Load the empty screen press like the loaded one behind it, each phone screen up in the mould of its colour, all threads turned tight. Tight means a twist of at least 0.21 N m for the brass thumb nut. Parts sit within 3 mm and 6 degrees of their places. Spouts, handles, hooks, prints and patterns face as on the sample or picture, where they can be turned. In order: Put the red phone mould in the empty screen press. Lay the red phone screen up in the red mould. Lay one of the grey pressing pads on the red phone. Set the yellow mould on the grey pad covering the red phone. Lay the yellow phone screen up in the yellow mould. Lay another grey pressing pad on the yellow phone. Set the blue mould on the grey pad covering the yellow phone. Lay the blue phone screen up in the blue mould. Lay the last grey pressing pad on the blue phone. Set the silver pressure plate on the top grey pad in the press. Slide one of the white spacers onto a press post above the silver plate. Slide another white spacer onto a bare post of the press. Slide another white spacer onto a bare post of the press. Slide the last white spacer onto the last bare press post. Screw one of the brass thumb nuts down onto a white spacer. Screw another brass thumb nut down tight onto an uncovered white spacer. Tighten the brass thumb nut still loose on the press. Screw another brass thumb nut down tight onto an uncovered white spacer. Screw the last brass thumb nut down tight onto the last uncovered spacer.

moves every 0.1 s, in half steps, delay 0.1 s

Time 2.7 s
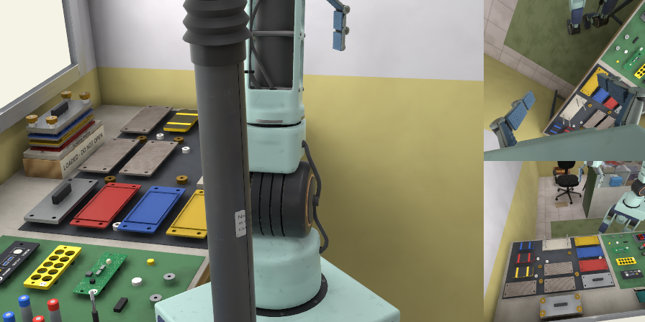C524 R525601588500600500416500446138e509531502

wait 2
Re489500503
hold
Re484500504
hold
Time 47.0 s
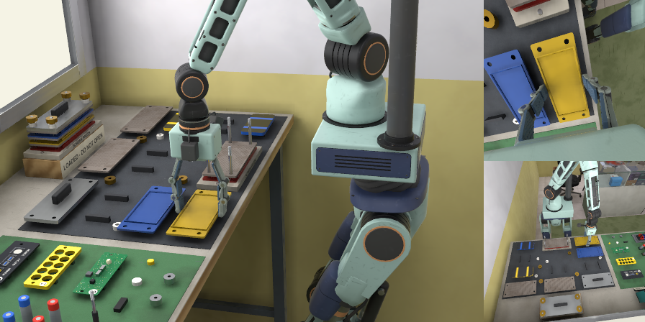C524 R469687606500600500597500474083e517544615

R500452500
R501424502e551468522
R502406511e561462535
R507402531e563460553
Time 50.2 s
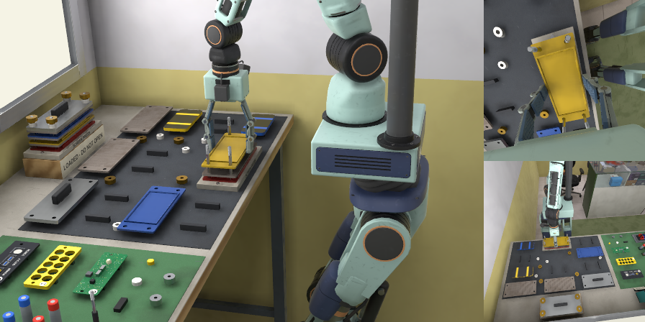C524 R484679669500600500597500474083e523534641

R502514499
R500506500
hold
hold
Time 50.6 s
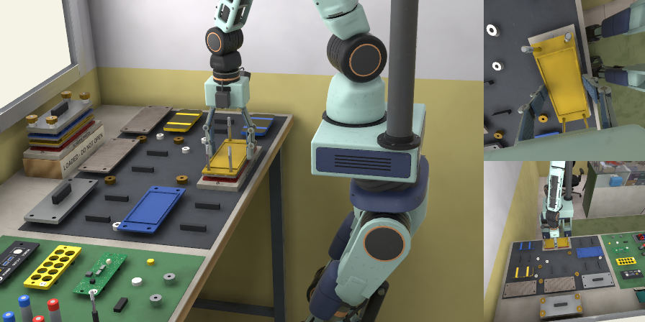C524 R484682669500600500597500474083e519536642

hold
R500500500500500500512
hold
hold
hold
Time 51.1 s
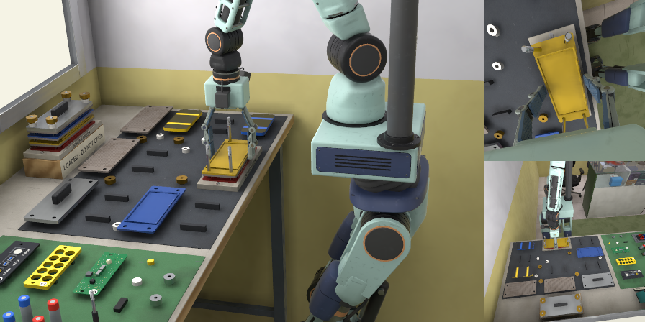C524 R484682669500600500597500474095e519536642

hold
hold
R500480500
R500456500
R495428508
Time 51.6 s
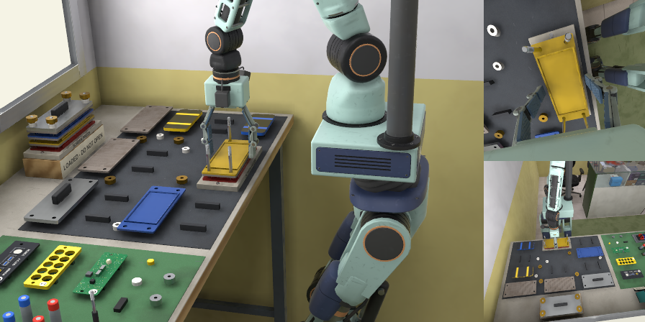C524 R484681669500600500597500474096e521535642

R489414521
R481422545
R469440568500500500489
R459470586
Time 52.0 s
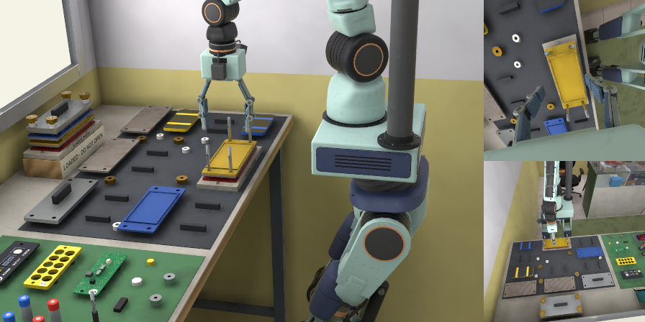C524 R482664674499600500597501474096e535530644

R456496593501500497500
R455510595
R457514594e418538522
R457514594e425540530
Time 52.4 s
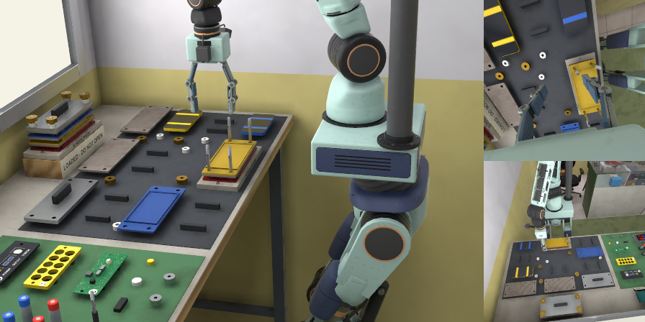C524 R472661693501600499597499474085e521535647

R456514593e432542539
R457514594e439544547
R455514595e444548553
R455514595e448550557
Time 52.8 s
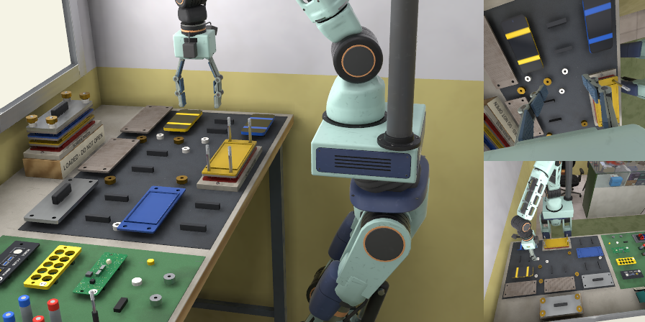C524 R463664714501600499597499474085e505545656

R458518592e456552558
R458526589e459558560
R462534580e465560557
R475540558
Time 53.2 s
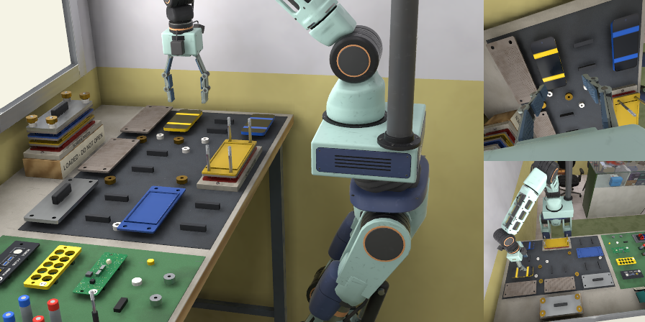C524 R453668735501600499597499474085e494557670

R485540533
R491532515
R496520505
R499512503
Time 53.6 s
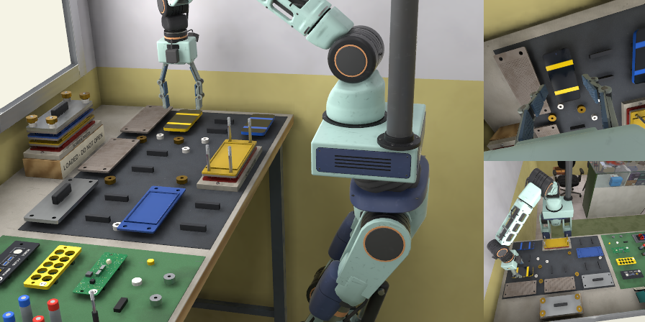C524 R449677743501600499597499474085e490567677

hold
R500504500
hold
hold
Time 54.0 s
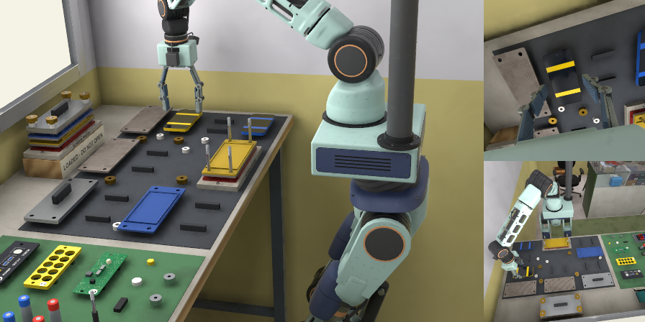C524 R449678744500600500597500474085e489567678

hold
R500512500
R500526500
R500530500
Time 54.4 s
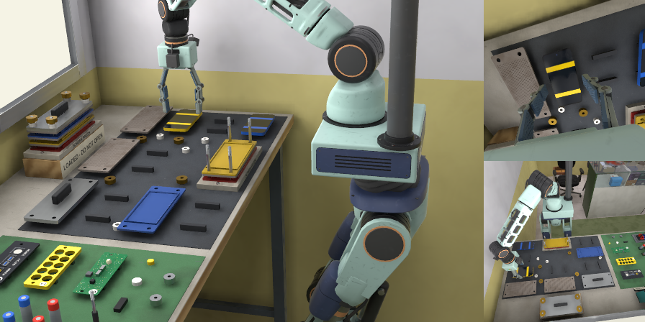C524 R449679744500600500597500474085e489568678

R498522501
R500514500
R500510500
hold
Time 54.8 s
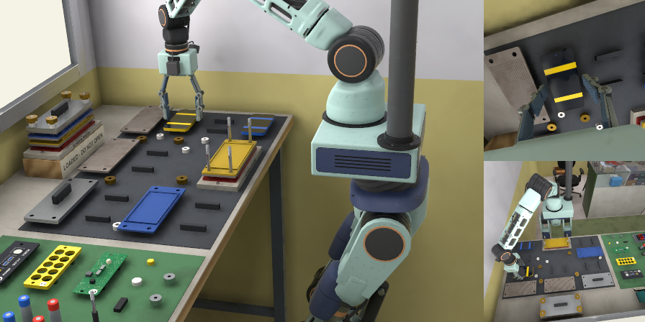C524 R449685744500600500597500474085e488570679

hold
R500500500500500500477
hold
hold
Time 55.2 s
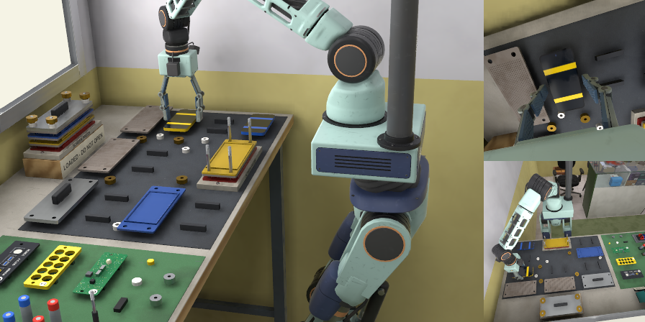C524 R449685744500600500597500474083e488570679

hold
hold
hold
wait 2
R501478497
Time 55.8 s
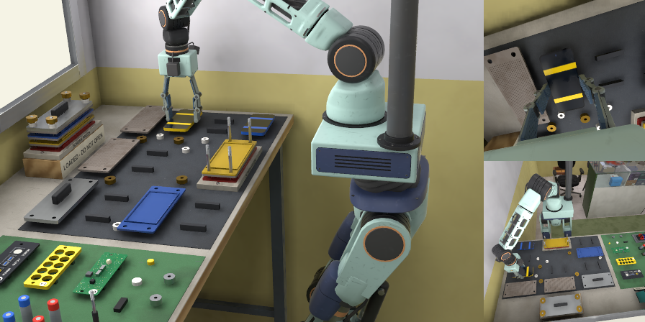C524 R449685744500600500597500474069e488570679

R503452493e510474482
R509426480e518456468
R517414463e529442456
R527424441
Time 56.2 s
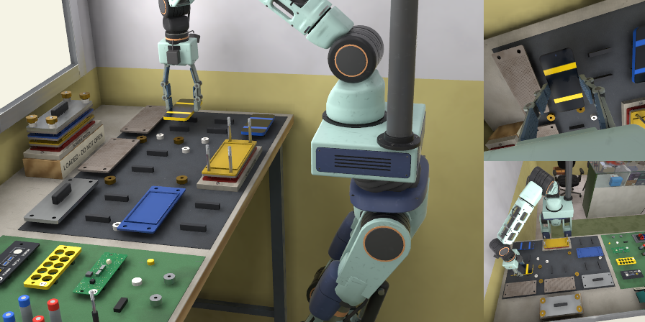C524 R450674741500600500597500474069e490565676

R535444420
R541466409
R543482406
R545490405
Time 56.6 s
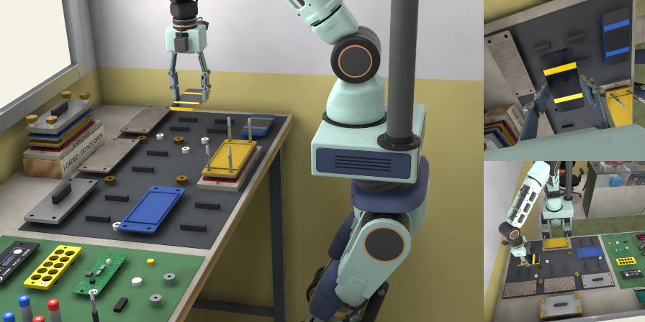C524 R458663723499600501597501474069e500550663

R544490403e553454444
R544490400e559458447
R543490401e566462455
R545490405e572464465
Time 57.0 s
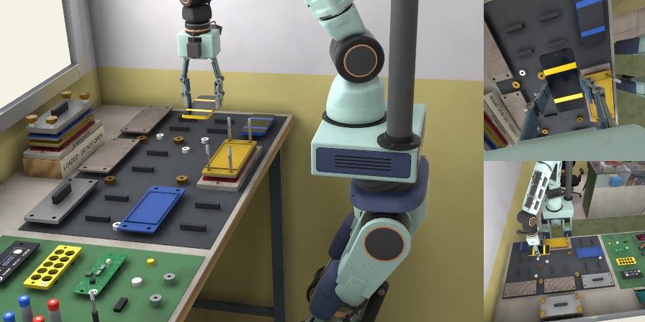C524 R468661702500600501597501474069e513539650

R545490405e576466475
R543490406
R540492405
R536498417
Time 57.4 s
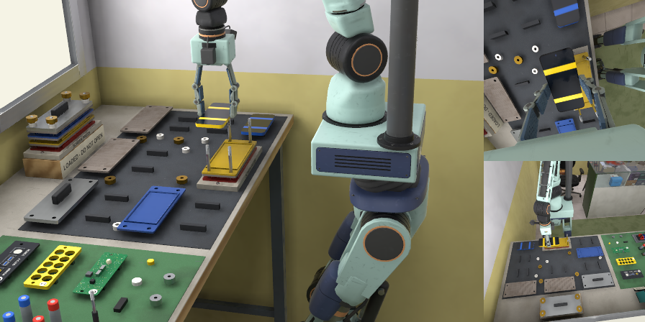C524 R477660683500600501597500474069e531532644

R530502435
R519506458
R510510478
R502506492
